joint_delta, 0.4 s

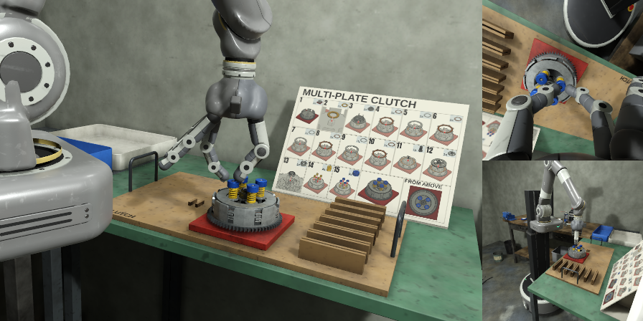R joints -5 13 2 128 -13 46 -138, 461 50 130, 0 0 -100, -70 71 0, 7, tips 0 -16 176, 30 123 159, 0 14 178, -30 125 157. Torso joints 782. Camera -69 -545 360, 66 71 -25, 74 -66 7

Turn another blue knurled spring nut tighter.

R500504500500501496504495t500504501i500502498m500495500r500500500
